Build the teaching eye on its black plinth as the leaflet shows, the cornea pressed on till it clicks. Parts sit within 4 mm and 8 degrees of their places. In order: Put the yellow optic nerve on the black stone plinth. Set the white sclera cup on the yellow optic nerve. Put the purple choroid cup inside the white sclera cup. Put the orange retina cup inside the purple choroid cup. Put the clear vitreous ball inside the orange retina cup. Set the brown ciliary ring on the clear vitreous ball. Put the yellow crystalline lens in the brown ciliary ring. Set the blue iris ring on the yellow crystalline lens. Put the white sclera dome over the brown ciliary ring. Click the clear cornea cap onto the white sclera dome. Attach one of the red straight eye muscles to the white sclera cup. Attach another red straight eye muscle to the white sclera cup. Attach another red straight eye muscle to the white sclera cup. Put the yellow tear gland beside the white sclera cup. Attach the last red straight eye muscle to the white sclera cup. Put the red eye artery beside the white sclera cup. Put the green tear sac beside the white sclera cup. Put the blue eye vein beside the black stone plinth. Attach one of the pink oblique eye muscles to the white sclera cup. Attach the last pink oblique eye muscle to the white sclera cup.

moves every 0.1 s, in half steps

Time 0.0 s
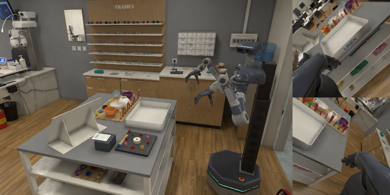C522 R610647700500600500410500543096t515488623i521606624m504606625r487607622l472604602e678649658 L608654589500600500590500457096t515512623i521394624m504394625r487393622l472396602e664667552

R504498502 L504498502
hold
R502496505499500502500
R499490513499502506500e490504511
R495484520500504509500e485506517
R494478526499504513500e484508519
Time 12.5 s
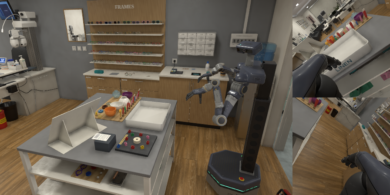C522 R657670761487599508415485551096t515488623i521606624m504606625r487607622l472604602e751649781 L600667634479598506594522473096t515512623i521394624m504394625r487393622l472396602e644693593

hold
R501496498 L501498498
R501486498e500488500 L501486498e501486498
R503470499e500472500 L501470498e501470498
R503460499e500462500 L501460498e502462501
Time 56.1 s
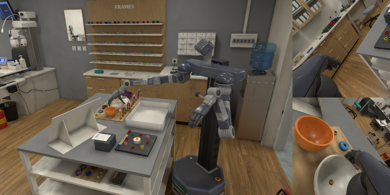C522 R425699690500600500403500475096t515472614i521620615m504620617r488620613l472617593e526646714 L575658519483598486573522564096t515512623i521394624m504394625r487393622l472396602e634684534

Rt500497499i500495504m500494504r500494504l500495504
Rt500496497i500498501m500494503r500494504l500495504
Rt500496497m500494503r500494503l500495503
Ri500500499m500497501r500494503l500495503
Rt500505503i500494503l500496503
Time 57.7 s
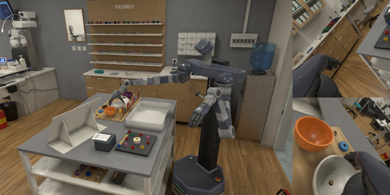C522 R425698690500600500403500475096t517478618i521615619m504612623r488608621l472603603e526646714 L575658519483598486573522564096t515512623i521394624m504394625r487393622l472396602e634684534

R504450498
R506426492
R510416482
R514418470e492458506
R516426458e492456504
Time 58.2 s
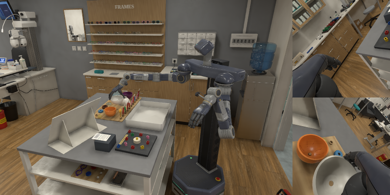C522 R426679685500600500403500475096t516477618i522614620m504611623r488607621l472603603e525638717 L575658519483598486573522564096t515512623i521394624m504394625r487393622l472396602e634684534

R522436446500500498500
R528444434t497509503i498483506r501497501
R532450422
R536458414
R538468408m501491501r500496501e486478484
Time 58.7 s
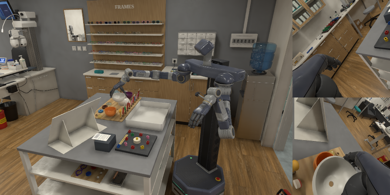C522 R434666665500600500403500475096t516476617i521614620m504611624r488607621l472603603e523631716 L575658519483598486573522564096t515512623i521394624m504394625r487393622l472396602e634684534

R540476404e482478478
R540482402e478480472
R540488402 Le498500498
R542492402
R542496400
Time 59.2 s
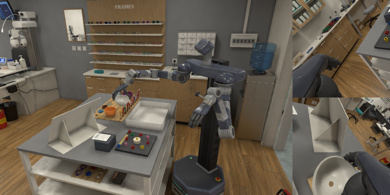C522 R445663638500600500403500475096t516476617i521614620m504610623r488606622l472603603e518625708 L575658519483598486573522564096t515512623i521394624m504394625r487393622l472396602e634684534

R542502402t496509502r501496501
R540504402
R540508402e474494440
R540510404e476492434
R540510404e478496428
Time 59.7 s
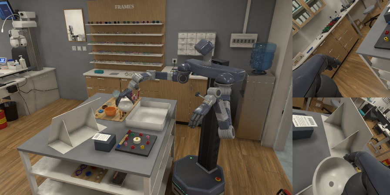C522 R455665611501600500403501475096t515477617i521614620m504610623r488606621l472603603e511625692 L575658519483598486573522564096t515512623i521394624m504394625r487393622l472396602e634684534

R540512404e480500424
R540516404e486502422
R540518404e488502414
R540520406
R540522406
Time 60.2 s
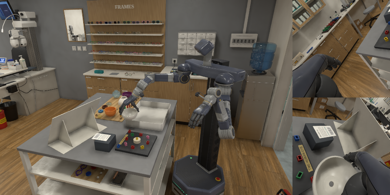C522 R465671584501600500403501475096t515477617i521614620m504610623r488606621l472603603e507625671 L575658519483598486573522564096t515512623i521394624m504394625r487393622l472396602e634684534

R540522406
R538524406e512508410
R538528408e518504408 Le500500502
R538530410500500502500e524508408
R536532414t498508502i498483505r501495501e530514410
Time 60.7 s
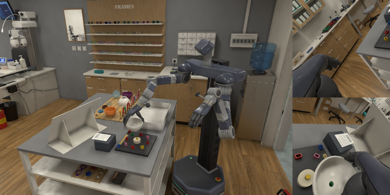C522 R475679558501600501403501475096t515477617i521614620m504610623r488606621l472603603e511628646 L576658519483598486573522564096t515512623i521394624m504394625r487393622l472396602e634684534

R534532420
R526532440
R518526464
R508514486
R504502498
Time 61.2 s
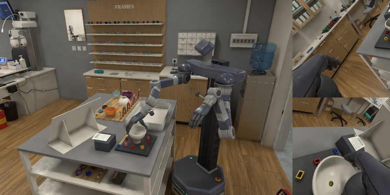C522 R480686546500600501403500475096t517477617i521614620m504611623r488606621l472603603e517631631 L576658519483598486573522564096t515512623i521394624m504394625r487393622l472396602e634684533

R500498504
Rt495508503m502491502
hold
hold
R500498504
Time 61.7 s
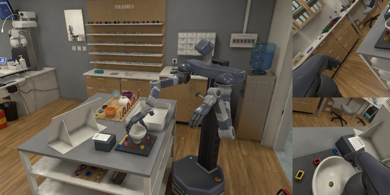C522 R480686546500600501403500475096t515475617i521612621m504610624r488605622l472603603e517632631 L576658519483598486573522564096t515512623i521394624m504394625r487393622l472396602e634684533

R500498506
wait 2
Rt498510503m501493501
hold
R500498502496500500500
R496498502490500498500
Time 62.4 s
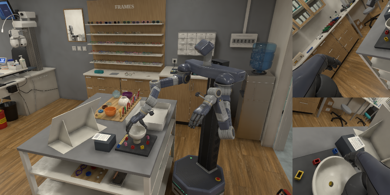C522 R480686546500600499403500475096t516476617i521613621m504610624r488605622l472603603e517632632 L576658519483598486573522564096t515512623i521394624m504394625r487393622l472396602e634684533

R494502504488500498500
R498506504
R500508504
R502508502
R502510502
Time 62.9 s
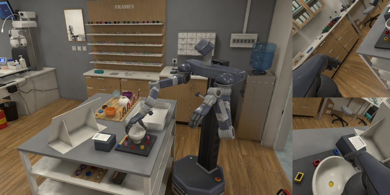C522 R479688546501600494403500475096t516476617i521613621m504610624r488605622l472603603e516634635 L576658519483598486573522564096t515512623i521394624m504394625r487393622l472396602e634684533

R502510502
R502508502
R502504502
Rt498509503i497484505m501492502r501495502
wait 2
R500502504t499507503i499490504m501495501r500497501
